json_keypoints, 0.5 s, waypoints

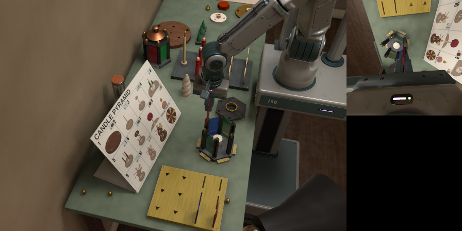R 335 -291 242, 0 0 -100, 0 -100 0, 2. Base. Camera 1154 -212 1145, -63 -16 -76, -24 97 0
{"arm": {"points": [334.9, -291.5, 362.5, 335.0, -280.4, 242.5, 335.0, -302.2, 242.4]}, "base": [0.0, 0.0, 0.000]}

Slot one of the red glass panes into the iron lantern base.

{"arm": {"points": [322.6, -295.9, 349.9, 322.1, -285.9, 229.9, 322.1, -305.9, 229.9]}}
